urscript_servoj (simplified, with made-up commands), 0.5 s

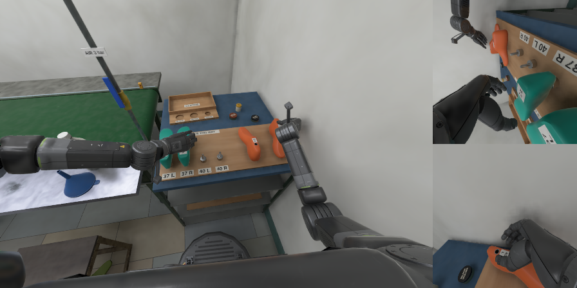R joints 22 21 -7 91 -21 -64 115, 611 -403 958, 82 6 -57, 7 -100 0, 36, tips 15 21 125, 21 73 126, 4 70 125, -13 72 122, -28 73 110. L joints 91 45 -121 117 -2 -35 27, 506 110 970, 82 11 -56, -10 99 6, 69, tips 15 -5 125, 21 -89 126, 4 -89 125, -13 -90 122, -28 -91 108. Torso joints 368. Base. Head -5 50. Camera 71 -7 1456, 64 -5 -77, -8 -100 0
right: servoj([0.3882, 0.3619, -0.1141, 1.5800, -0.3746, -1.1204, 2.0061])
right: rq_move(161)
right: set_thumb([0.015, 0.021, 0.125])
right: set_index([0.021, 0.073, 0.126])
right: set_middle([0.004, 0.070, 0.125])
right: set_ring([-0.013, 0.072, 0.122])
right: set_little([-0.028, 0.073, 0.110])
left: servoj([1.5909, 0.7908, -2.1165, 2.0363, -0.0431, -0.6041, 0.4692])
left: rq_move(71)
left: set_thumb([0.015, -0.005, 0.125])
left: set_index([0.021, -0.089, 0.126])
left: set_middle([0.004, -0.089, 0.125])
left: set_ring([-0.013, -0.090, 0.122])
left: set_little([-0.028, -0.091, 0.108])
set_torso([0.368])
set_base([0.000, 0.000, 0.0000])
set_head([-0.0843, 0.8663])

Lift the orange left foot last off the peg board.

right: servoj([0.3888, 0.3507, -0.1133, 1.5808, -0.3982, -1.1395, 2.0190])
right: rq_move(102)
right: set_thumb([0.015, 0.011, 0.124])
right: set_index([0.021, 0.083, 0.125])
right: set_middle([0.004, 0.083, 0.125])
right: set_ring([-0.013, 0.084, 0.122])
right: set_little([-0.027, 0.085, 0.109])
left: servoj([1.6042, 0.8285, -2.0356, 2.0108, 0.1552, -0.4657, 0.6127])
left: rq_move(70)
left: set_index([0.021, -0.088, 0.125])
